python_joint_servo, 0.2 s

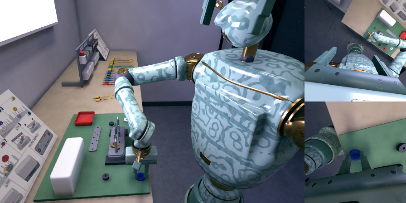R joints 87 27 -103 112 -133 92 171, 389 -77 33, 1 0 -100, 94 -34 1, 28. L joints 170 23 -101 82 -90 144 -173, 298 107 594, 17 0 -99, 0 -100 0, 110. Torso joints 330. Base. Camera 594 389 631, -40 -78 -48, -90 44 4
right.servo_j([1.520, 0.463, -1.801, 1.959, -2.330, 1.607, 2.990])
right.gripper.move(0.028)
left.servo_j([2.969, 0.394, -1.771, 1.430, -1.579, 2.517, -3.011])
left.gripper.move(0.110)
torso.move(0.330)
base.move(0.000, 0.000, 0.000)

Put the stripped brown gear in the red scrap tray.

right.servo_j([1.532, 0.466, -1.794, 1.967, -2.320, 1.618, 2.986])
